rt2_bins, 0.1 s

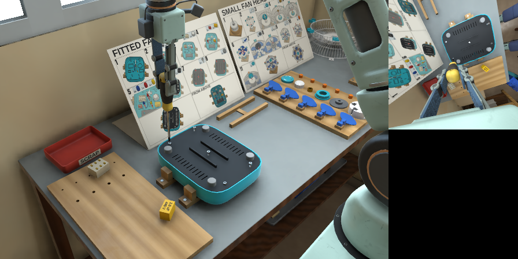R 582 -47 1028, 1 0 -100, -99 17 -1, 31. Base. Camera -25 461 1469, 57 -57 -59, -71 -70 -1

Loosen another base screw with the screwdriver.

0 128 128 126 128 128 128 215 128 128 128
